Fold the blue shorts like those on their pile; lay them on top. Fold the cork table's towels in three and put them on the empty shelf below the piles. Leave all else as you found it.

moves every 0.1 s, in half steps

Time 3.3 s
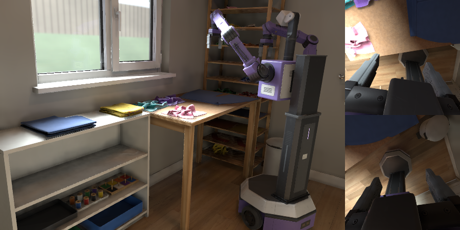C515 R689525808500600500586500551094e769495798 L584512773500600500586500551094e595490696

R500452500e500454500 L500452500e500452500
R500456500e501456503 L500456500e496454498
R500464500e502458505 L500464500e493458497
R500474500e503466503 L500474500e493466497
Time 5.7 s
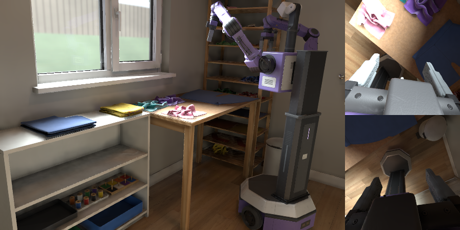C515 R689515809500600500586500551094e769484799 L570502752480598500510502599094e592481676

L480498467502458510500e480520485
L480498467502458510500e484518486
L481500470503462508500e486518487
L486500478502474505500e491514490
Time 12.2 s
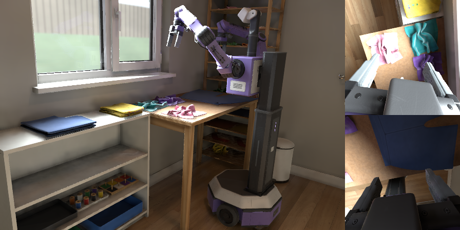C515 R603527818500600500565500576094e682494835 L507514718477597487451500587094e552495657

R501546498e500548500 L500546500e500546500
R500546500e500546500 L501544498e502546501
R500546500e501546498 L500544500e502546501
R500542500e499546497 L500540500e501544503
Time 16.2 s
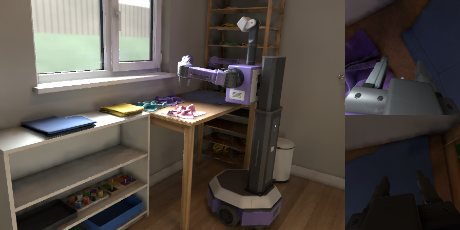C515 R586593910468589532563495577058e678546853 L533590818492591540598500520058e529548712

R513540565507500510500 L511546559502540501500
R512540562507500510496 L512546558502540501496
R514542563508500508500 L512546558504540502500
R511538559508500508500 L509544554504538502500
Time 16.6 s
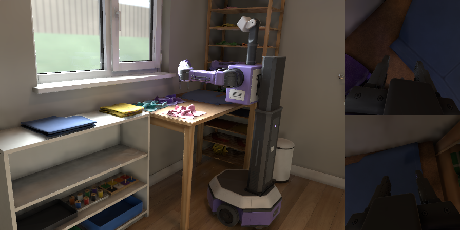C515 R588601922464586536563495577054e677550854 L535599829503591542600500494054e532555722

R508526541 L506530536503526499500
R503512517503500503500 L503514517
R500500500
hold
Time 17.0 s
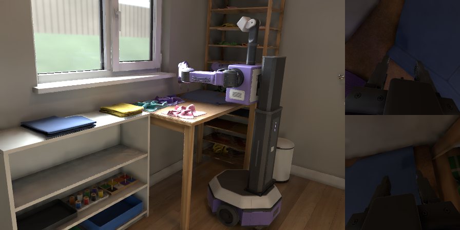C515 R589603926462585537563495577054e676552854 L536602833507591542599500485054e535558726

hold
R494510513500500504500e493516501 L496512509500506500500
R487522525499498508500 L496524520500512500500
R484530532500498511500 L495534526499514497500
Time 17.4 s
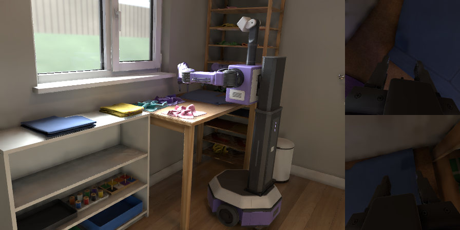C515 R587605929459584536563497578054e675554854 L535605835509591541598499481054e536560728

R481530533500498511500 L494534528499514497500
R484526532502498510500 L493534525499514497500
R484526530502498510500 L495532526499514497500
R484526532502498510500 L494532528499514497500
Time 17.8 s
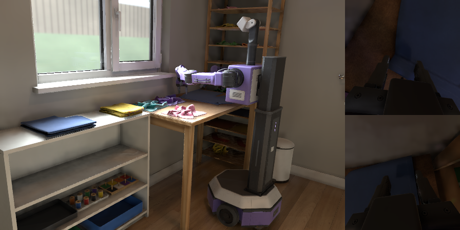C515 R584611935453581536562501578054e668558854 L534611840515591539596497472054e541563735

R484526532500498511500 L495532526501514498500
R488524523 L496528518501510498500
R493522510 L499520508
R497516503 L499516502
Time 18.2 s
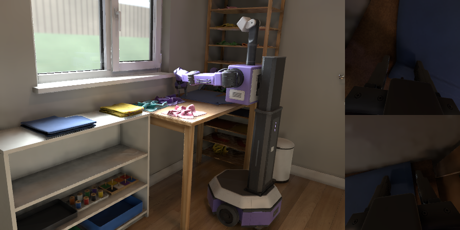C515 R582616938450579535561504579054e660562852 L533616843518590539594496466054e548564741

R499514502 L500516500
R498516504 L502518501
R498518504 L501516503
L499512502
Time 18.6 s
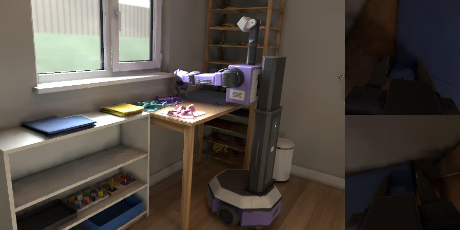C515 R582617939449579536561503579054e658564852 L533618843518590539594496466054e548565742

R499514502
hold
hold
R499512502497500501500 L499510502498502499500
R499512502495498502500 L499510502497502497500
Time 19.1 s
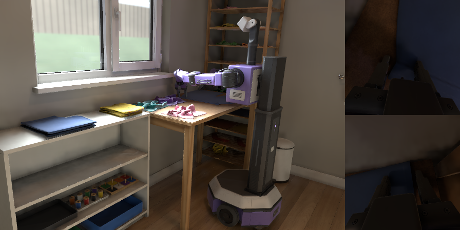C515 R582617939449578536561504579054e658564852 L533618843518590539594495466054e549565742

R500512500492498503500 L499510502496504494500
R500512500492496503494 L501508503495504491494
R496512498 L504510502
R495512496495498502489 L506510501497502497488
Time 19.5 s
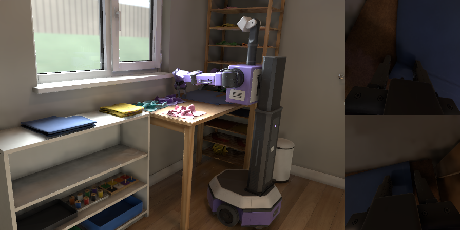C515 R582617939447578533560508580049e656564851 L533618843522590537593492465049e553564746

R491512491 L511510500
R488510488496500500493 L512510499499500497493
R487510485 L514508498
R487510485497498501492 L514508498500500496492
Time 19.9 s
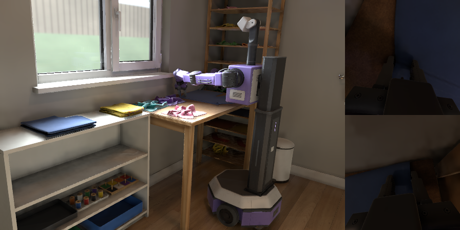C515 R582617938447578533560508579037e658564852 L534618843522590537593492465036e550565744

R488510488497498501500 L514508498
R488508488497498501493 L510508498499502497495e496510494
R486508487 L510508498e497512492
R488508488497498501494 L508508497498500499494
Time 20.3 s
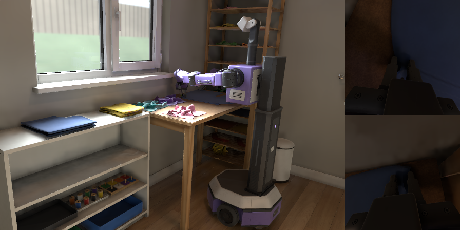C515 R581617937447578533560508580023e659564852 L536618842523590537593491464023e549566742

R490508489 L508508497
R492508492498500499494 L508508497498500499494
R491508491 L508508497
R492508492498500499495 L508508497500500500494
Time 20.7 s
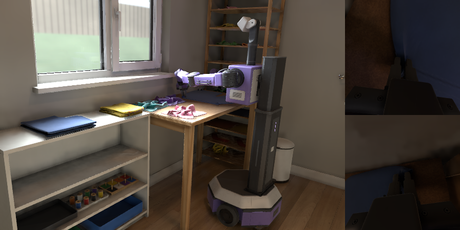C515 R579617935446578532560509580011e660563852 L538618841523590537593491464011e548567741

R492506492498500499495 L508506497500500500494
R492506492 L508506497
R494506493
hold
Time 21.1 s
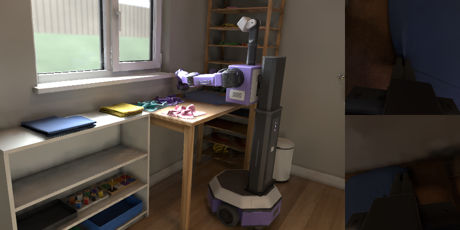C515 R578617934446578532560509580004e661563852 L539617841523590537593491464005e546567739

L500506500498500499490
hold
hold
hold
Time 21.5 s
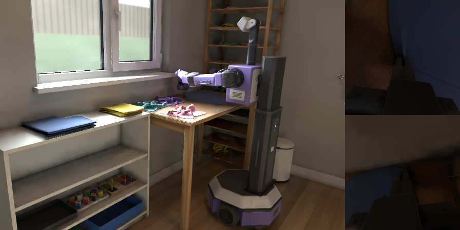C515 R578617934446578532560509580004e661563852 L539617841523590537593491464004e546567740

R502498496500498496500 L503496497499500502500
R506488496501498492500 L505486493498500505500
R509478495502498490500 L504478491497500507500
R511472496503498488500 L505472489496500509500
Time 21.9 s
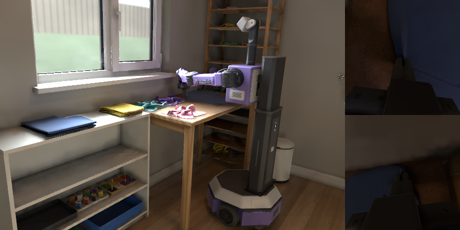C515 R579614934449580532559505580003e662561853 L540615840520591535593493464004e545566738

R509470495505496489500 L505470489497502507500
R511470496505496489500 L505472489497502507500
R515466491506490487500 L508470486498504510500
R523460488508484482500e526482505 L514466482497506512500e485486485
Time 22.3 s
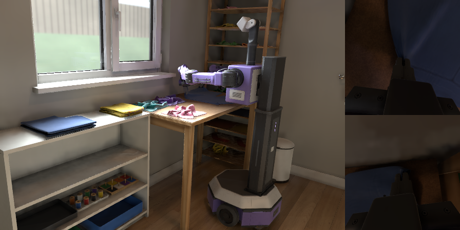C515 R582609933454583533556498583003e664557853 L541610838515593533593498463004e543562737

R529454484511480481500 L518464479497508512500
R531454485512480479500 L517462477496506509500
R528456486511480481500 L516464479496508509500
R526460485509480480500 L516466479496508509500
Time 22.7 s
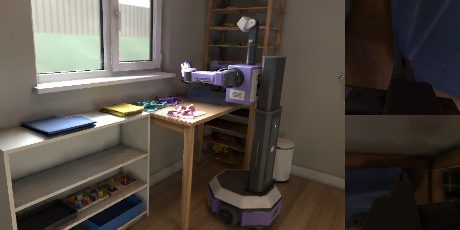C515 R587600930461586534543485589003e669553854 L544603834511595531591503458004e540559734

R519472491 L511478485
R509486495503494493500 L506490492498502504500
hold
hold
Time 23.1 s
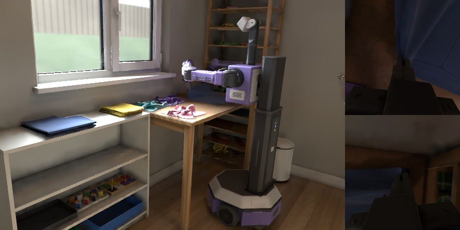C515 R589598929463587534539481590003e671551854 L545601833509595530590505457004e539557733

hold
hold
hold
hold
R508484497501488492500 L502496496500502504500
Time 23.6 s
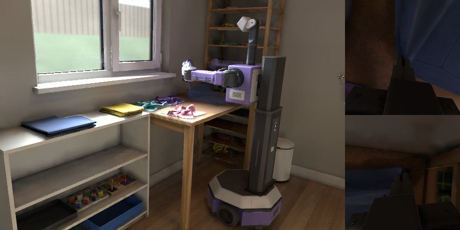C515 R589598929463587534539481590003e671551854 L545601833509595530590505457004e540557733

R515468491504474482500 L503490493499504506500
R521456487505466478500 L507486490499506508500
R522458486506464476500 L508488488499506508500
R521458487506464476500 L508490488498506510500
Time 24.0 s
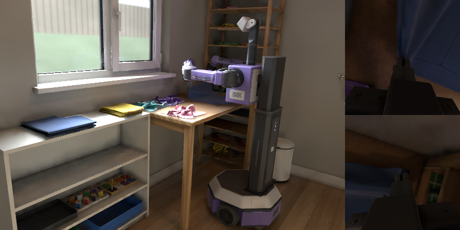C515 R592591927468590530519475595004e671548854 L547599831506595529588508454004e539555732

R520458489507464475500 L507488490498506510500
R520458489507464475500 L507488490499506508500e498496499
R520460489506468476500 L507488490499506508500
R514472493503478484500
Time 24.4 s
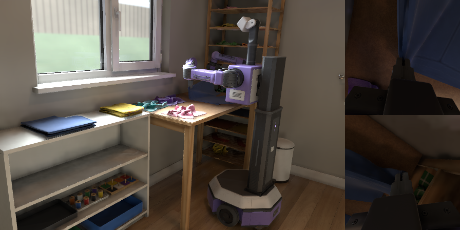C515 R595584925475593527493470595003e669545853 L548597830502596529586513451004e538554731

L500496496
hold
hold
hold
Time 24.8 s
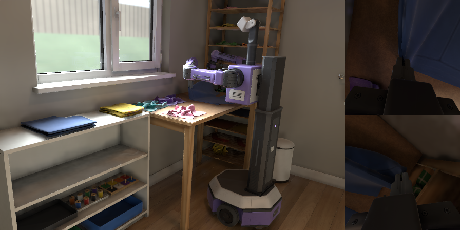C515 R596582924477594526487471595003e668544853 L548596830501596528586514450004e538554731

hold
hold
hold
hold
B494500500
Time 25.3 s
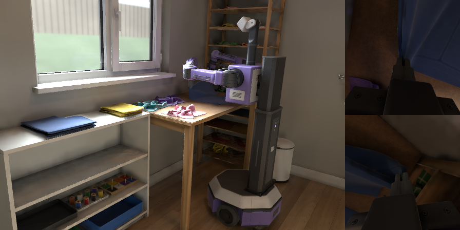C515 R596582924477594526487471595003e668544853 L548596830501596528586514450004e538554731

B482500500
B467500500
B455500500
B445500500
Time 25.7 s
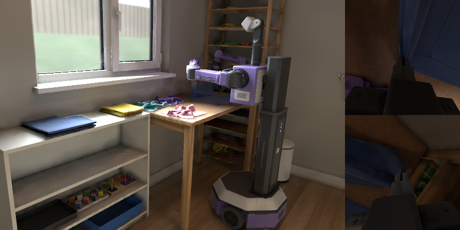C515 R605582917478594526487471595003e677544845 L557597822501596528586513450004e548554723

B440500500
B438500500
B442500500
B449500500
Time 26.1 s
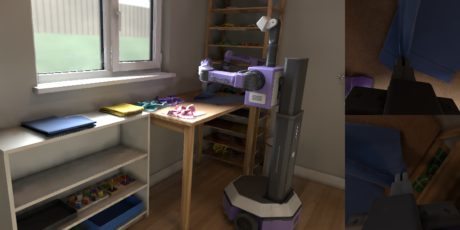C515 R625582900477594526487471595003e697544828 L577596805501596528585514450004e567554707

B460500500
B473500500
B488500500
hold
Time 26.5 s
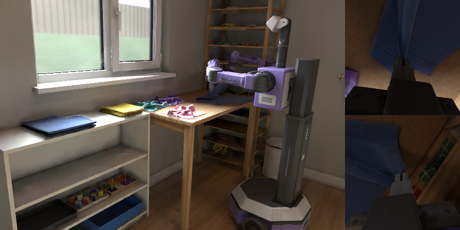C515 R635581891477594526487470595003e706544820 L587596797501596529585514450004e576554699

hold
hold
hold
hold
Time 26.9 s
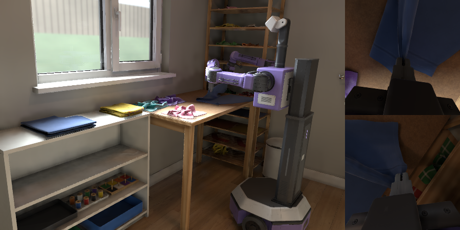C515 R634582892477594526487471595003e706544820 L586596797501596528586514450004e576554699

hold
hold
hold
hold
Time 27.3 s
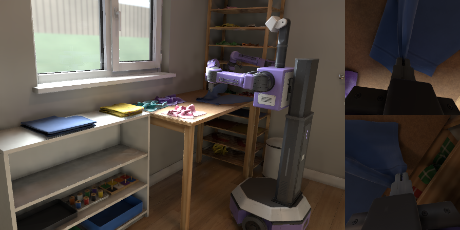C515 R634582892477594526487471595003e706544820 L586596798501596528586514450004e576554699

R501498498500500500500 L501498498500500500500
hold
hold
R512502492505490493500 L502502496500502504500
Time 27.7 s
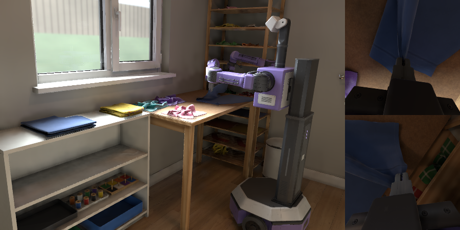C515 R634582892477594526487471595003e706544820 L586596798501596529586514450004e576554699

R525504483512478488500 L504504495501504507500
R537506477516470483500 L507504494501506512500
R537506475517468481500 L508504492503506512500
R537506475515468480500 L508504492503508512500
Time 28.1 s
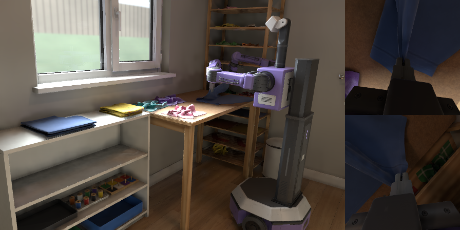C515 R639583888481593530469465588003e715544821 L587597797497595530583519448004e575553698

R536506474515466480500 L506506492503508512500
R536506474515466480500 L505506493501506512500
R538506473517466481500 L505506493501506512500
R538506473517468481500 L505504493503506512500
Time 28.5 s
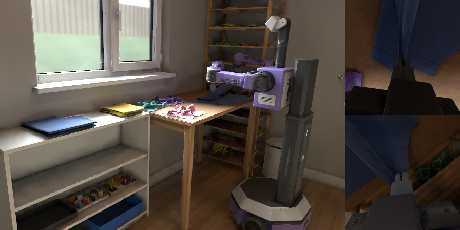C515 R645584883485592536447462575003e725545820 L589598796491594532579526444004e575553697

R537506475517468481500 L506504492503506512500
R537506475515468480500 L506504492502506514500
R537506475515466480500 L506506492501506513500
R537512475514466482500 L506508492501506513500
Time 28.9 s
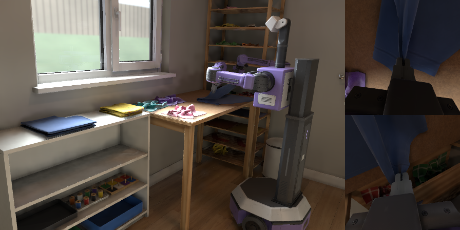C515 R652585878487590542428462558003e734547819 L590599795486593535574533442004e574552696

R537516475512466483500 L506512492501504513500e497508497
R539520476511468485500e550528485 L507514490502504514500
R540522474508468486500 L505514489502504514500
R540524474508466486500 L505516489500504515500
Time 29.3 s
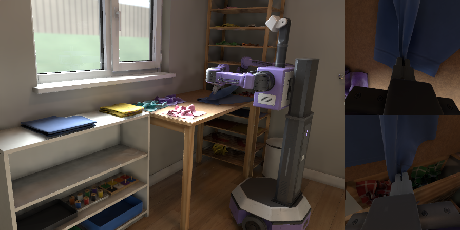C515 R658589873486588545414466539003e743551816 L592601794480591537569540440004e573554695

R539522476510466487500 L504514491500504515500
R539522476510466487500 L504514491500504515500
R539522476510466487495 L503514488502504514500
R541522477508466486500 L503516488500504515500
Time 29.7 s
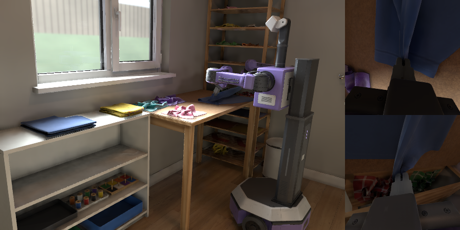C515 R664593868482587547406471517002e752555812 L594603793474588539563546438004e573554695

R541524477508466486500 L501516487500504515500
R543524477509466484500 L502516490500502515500
R543524477511466485500 L500514489502502516500
R540526478510466487500 L499514488501502518500
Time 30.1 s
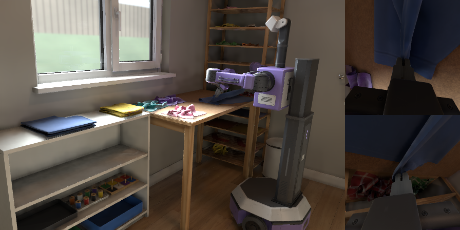C515 R671597863478586546403478494002e760558806 L596606792468585542557552437004e573554695

R539528482509468489500 L497516488499500517500
R540530485509468489500 L496518489499500517500
R539530487509468489500 L494520489499498517500
R539530487509466491500 L492520488499498517500
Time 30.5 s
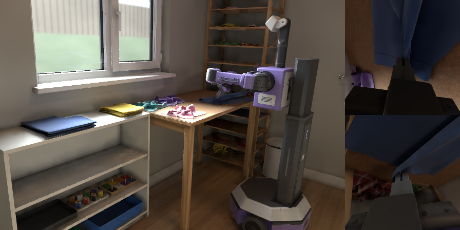C515 R676602858472585545405483473002e768562799 L598609791462582544551558436004e574554696

R540530489509466489500 L492518488498498519500
R542530488509466489500 L490518487498498519500
R543530491509468489500 L490518489498498519500
R544532489509468489500 L488520488498496519500e507504510
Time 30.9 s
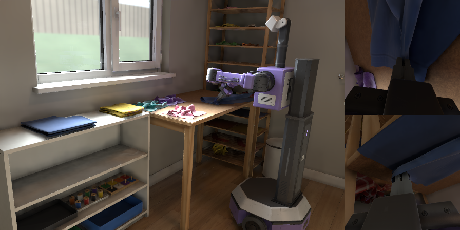C515 R680608854465584541413487453002e773565791 L600611790457578546545563436004e575554697

R543530491510468487500 L486518487498496519500e507508510
R537522497509478489500 L482514487
R528510506 L478508490495494511500
R523504512
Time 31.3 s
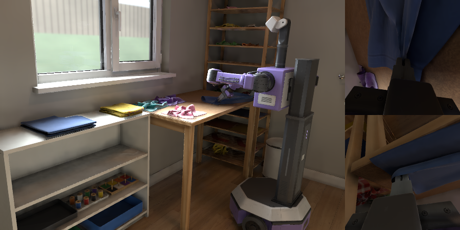C515 R684612851461584538421490439002e777567786 L602613789454575548540566436004e576556699

hold
hold
R518504508 L475504491
R516504503 L475506491
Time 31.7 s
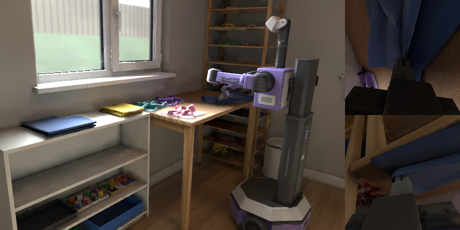C515 R683612850461584538421490439002e777567786 L602614789454575547540565436004e576555699

R514506498
R512506497 L477506492
R510508493 L478506490
R509506495502500495512 L480506491498494505510
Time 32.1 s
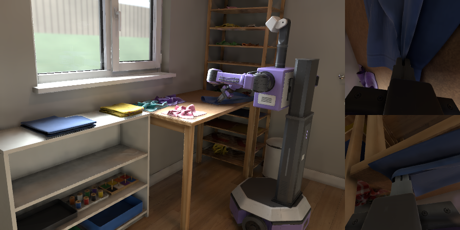C515 R683613848462584538421491439002e777567785 L601614789453575547540565436004e576556699

R510504498502500495500 L481506494498494505500
hold
hold
R498500499501500498510 L500500500499498502510
